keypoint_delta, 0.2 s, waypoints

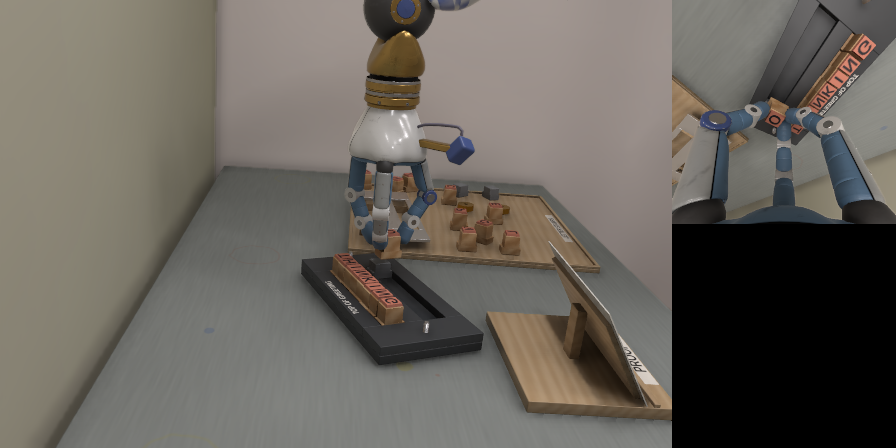R 70 271 774, 1 100 0, -93 1 -38, 15, tips 0 -27 147, 8 5 147, -8 5 147. Base. Camera 347, 2 32 95, 100 -6 0

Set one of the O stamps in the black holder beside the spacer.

R499510500487499495514499506t500507498i497495497m503496498 B500500500
